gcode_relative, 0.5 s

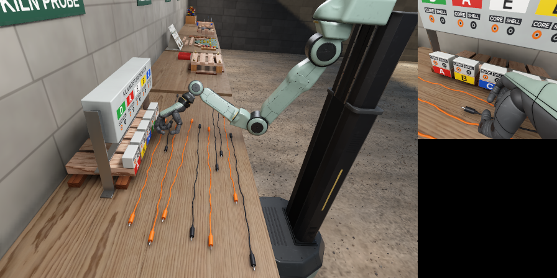R 696 18 51, -1 45 -89, 100 0 -1, 9, tips 22 36 129, 23 77 131, 8 52 90, -13 48 79. Base. Camera 535 939 622, -3 -85 -53, -100 0 6

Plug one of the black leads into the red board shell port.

G91 G1 X3.6 Y10.7 Z-3.9 A1.7 B0.0 C-0.1 S9.3
